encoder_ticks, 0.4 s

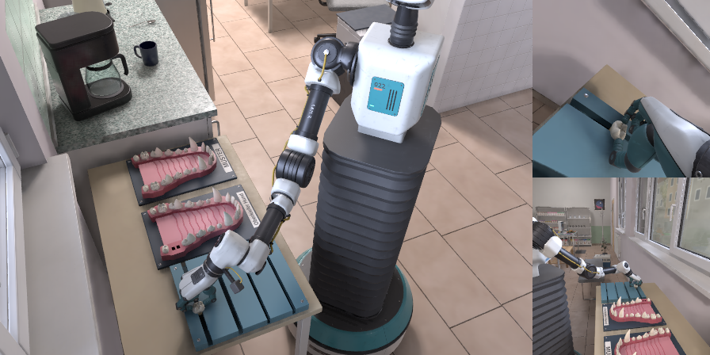R joints 42 0 41 -32 -55 55, 647 -301 0, 3 -3 -100, 74 -68 4, 16, tips 17 24 107, 18 68 108, 7 44 69, -10 40 61, -21 40 55. Torso joints 400. Base. Camera 1180 159 1145, -65 -31 -69, -42 91 0
2521,2048,2510,1686,1427,2674,16,17,24,107,18,68,108,7,44,69,-10,40,61,-21,40,55,400,0,0,2048

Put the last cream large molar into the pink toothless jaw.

2454,2087,2728,1836,1351,2448,2,18,27,105,18,63,107,7,44,65,-10,41,58,-21,41,52,400,0,0,2048
